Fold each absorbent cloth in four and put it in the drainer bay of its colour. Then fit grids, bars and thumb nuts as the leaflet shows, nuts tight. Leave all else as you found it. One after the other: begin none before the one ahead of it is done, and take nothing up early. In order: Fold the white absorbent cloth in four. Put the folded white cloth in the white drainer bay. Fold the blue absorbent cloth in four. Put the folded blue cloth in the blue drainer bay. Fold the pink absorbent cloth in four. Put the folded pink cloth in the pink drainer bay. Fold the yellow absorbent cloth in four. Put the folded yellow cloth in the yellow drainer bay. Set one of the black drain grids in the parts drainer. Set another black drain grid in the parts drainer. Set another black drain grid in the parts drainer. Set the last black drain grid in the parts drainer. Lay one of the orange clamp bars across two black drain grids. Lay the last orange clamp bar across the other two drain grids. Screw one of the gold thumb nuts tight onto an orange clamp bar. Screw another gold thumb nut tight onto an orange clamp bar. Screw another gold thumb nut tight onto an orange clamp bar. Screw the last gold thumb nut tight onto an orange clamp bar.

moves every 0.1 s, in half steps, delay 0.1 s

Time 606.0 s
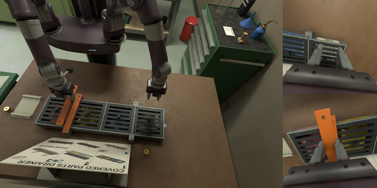C557 R422677349501600500600499490031e406565390 L535670350501600500600499490042e511558386

B501553500
B502559500
B502560500
B502557500
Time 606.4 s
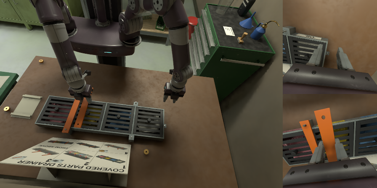C557 R447677346500600500600500490031e429565387 L560671347500600500600500490042e534558383

B501552500
B501542500
B501530500
B501515500
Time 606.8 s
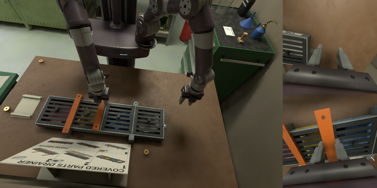C557 R465677344499600500600501490031e447565385 L579671345500600500600500490042e552558381

hold
hold
hold
hold
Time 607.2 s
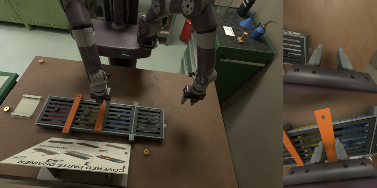C557 R464677344500600500600500490031e448565385 L578670345500600500599500490042e553558381

hold
hold
hold
hold
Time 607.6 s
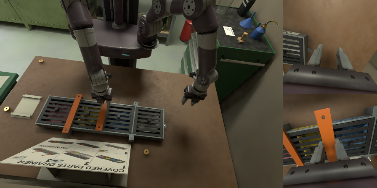C557 R466677344500600500600500490031e448565385 L579671345500600500600500490042e553558381

hold
hold
R530498497
R559500490
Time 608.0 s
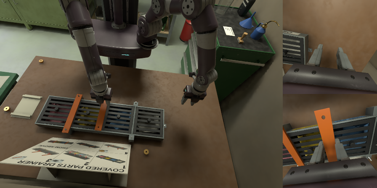C557 R467677343500600500600500490031e449566385 L579671345500600500600500490042e553558381

R569500487
R565502488
R559502490
R556504493
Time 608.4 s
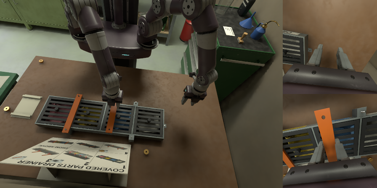C557 R482678341499600500600501490031e457570383 L579671345500600500600500490042e553558381

R552506493
R547506491
R543508492
R542510494
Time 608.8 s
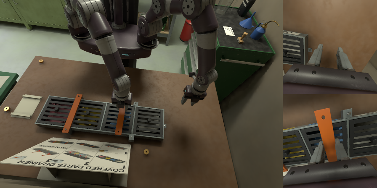C557 R492680339499600500600501490031e463575382 L579671345500600500600500490042e553558381

R536514495
R532514497
R518508500
hold
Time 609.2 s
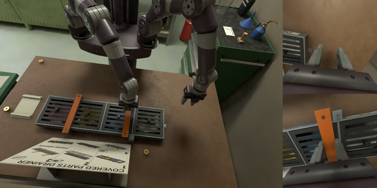C557 R499683338499600500600501490031e467580381 L579671345500600500600500490042e553558381

hold
hold
hold
R510500499
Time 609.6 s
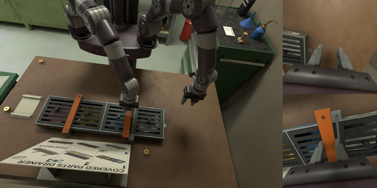C557 R499683338500600500600500490031e467580381 L579671345500600500600500490042e553558381

R520504496
R524506496
R520504496
R516504498500502498500
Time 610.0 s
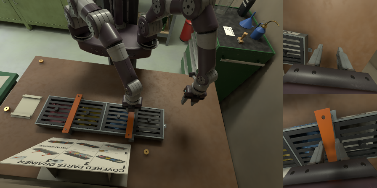C557 R503685337499600500600501490031e470584380 L579671345500600500600500490042e553558381

R512504501
R508502501
R506502501498500500500
R504502502
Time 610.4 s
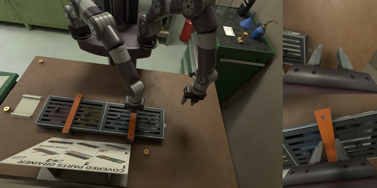C557 R506686336500600500599500490031e471586380 L579671345500600500600500490042e553558381

R502502502
R500502502
R500502502
hold
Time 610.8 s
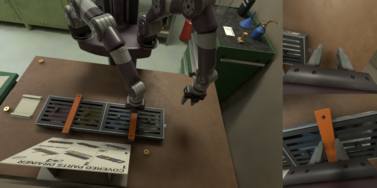C557 R506687336500600500599500490031e472587380 L579671345500600500600500490042e553558381

hold
R498498502
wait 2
R496500502
R496502502
R496504502
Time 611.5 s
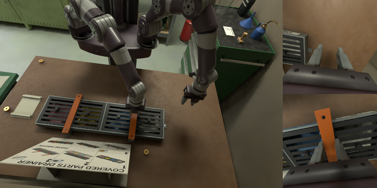C557 R506688336500600500599500490031e472587380 L579671345500600500600500490042e553558381

R498502502
R498502502
R498504502
R498504502
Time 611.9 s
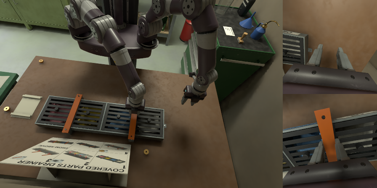C557 R506689336500600500599500490031e472588379 L579671345500600500600500490042e553558381

R498502502
R498502502
R498504502
hold
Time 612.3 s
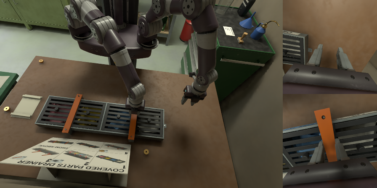C557 R506690336500600500599500490031e472589379 L579671345500600500600500490042e553558381

hold
hold
R498500502
R500502502
R500502502
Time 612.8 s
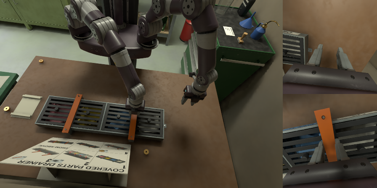C557 R506691336500600500599500490031e472590379 L579671345500600500600500490042e553558381

R498502502
R498502502
R498502502
R498502502
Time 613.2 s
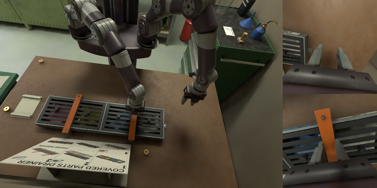C557 R506692336500600500599500490031e472591379 L579671345500600500600500490042e553558381

R498504502
hold
hold
hold
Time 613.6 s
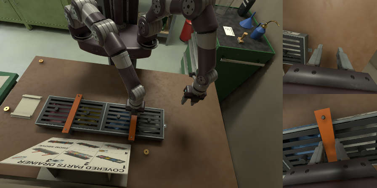C557 R506693336500600500599500490031e472591379 L579671345500600500600500490042e553558381

hold
R498496502
hold
R498496502500500500507
hold
R498498502500500500515
R498498502500500500512
R498496502
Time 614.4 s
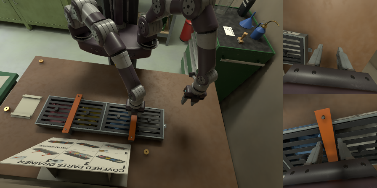C557 R506693336500600500599500490045e472591379 L579671345500600500600500490042e553558381

R498482502
R498466502
R496458502
R493456507
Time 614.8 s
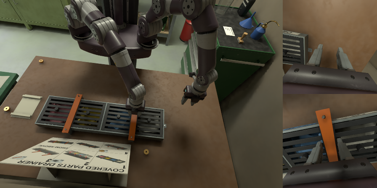C557 R506688336500600500599500490044e472587380 L579671345500600500600500490042e553558381

R474452519500502500500
R453448533500504500504
R442446540
R436448540500504500500
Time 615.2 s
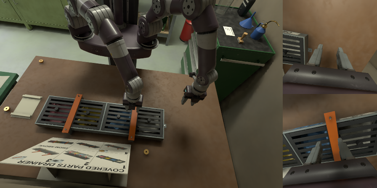C557 R500679340500600499599500488048e466574384 L579671345500600500600500490042e553558381

R423462536502506502500
R413482531502506502500
R406492527502506502500
R402492528500506502500
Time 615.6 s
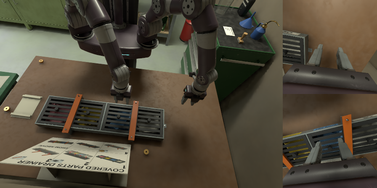C557 R484672347500600500599500484048e456564389 L579671345500600500600500490042e553558381

R402490530500506502500
R408492529500506502500
R440494520
hold
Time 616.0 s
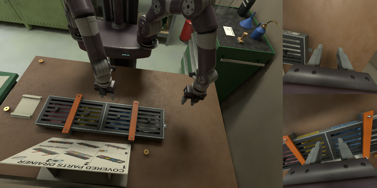C557 R466671352500600499598500480048e447558392 L579671345500600500600500490042e553558381

hold
hold
hold
R496500502
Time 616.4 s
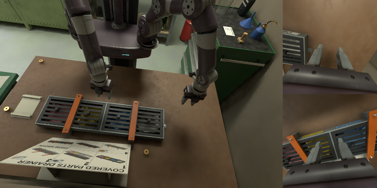C557 R465670352499600500598500480048e447558392 L579671345500600500600500490042e553558381

R494500503
hold
hold
R498498502
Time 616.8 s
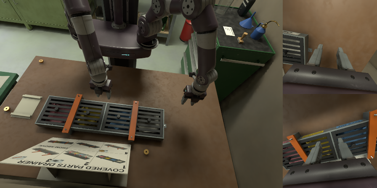C557 R464671352499600500598501480048e447558392 L579671345500600500600500490042e553558381

hold
R492498503
R460496502
R424494501500500498503
R404494501
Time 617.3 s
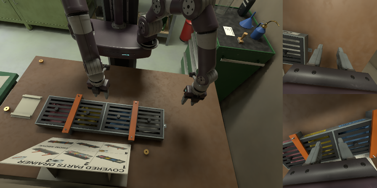C557 R457670352500600500598500480048e442557392 L579671345500600500600500490042e553558381

R402496501500498500500
R402496501500498502500
R402496501500498502503
R400496502500498502503
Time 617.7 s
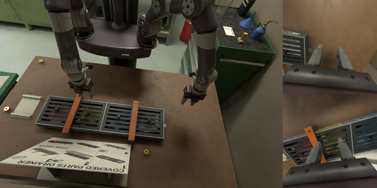C557 R437669352501600500598499482051e432555392 L579671345500600500600500490042e553558381

R400498500500498502495
R398498500
R398498500
R400498500
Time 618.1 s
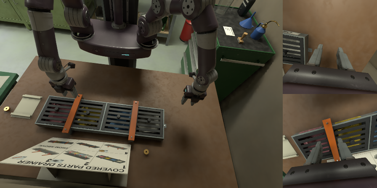C557 R417669351501600500598499483046e421555392 L579671345500600500600500490042e553558381

R398498500500498504500
R395500498
R391502498500498502500
R389504497498498502500
